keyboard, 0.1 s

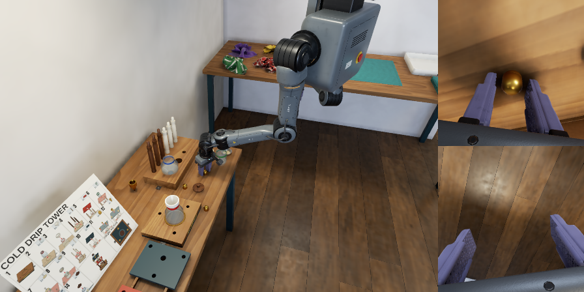R 462 913 1629, 0 100 0, -98 0 -21, 94. L -85 1025 1085, -9 99 11, -74 0 -67, 38. Base. Camera 1763, -1 62 78, 100 1 0

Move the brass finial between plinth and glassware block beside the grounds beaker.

L> r2 z8
